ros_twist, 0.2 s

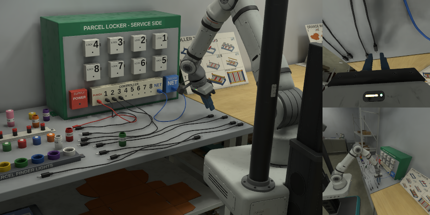R 575 -4 51, 8 -46 -89, 98 18 0, 21. Base. Camera -940 721 618, 90 -30 -33, -31 -95 2

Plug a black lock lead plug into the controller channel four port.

twist: {linear: {x: -0.005, y: -0.010, z: -0.087}, angular: {x: -0.06, y: 0.00, z: 0.17}}
gripper: {position: 0.021}
cmd_vel: {linear: {x: 0.000, y: 0.000}, angular: {z: 0.00}}
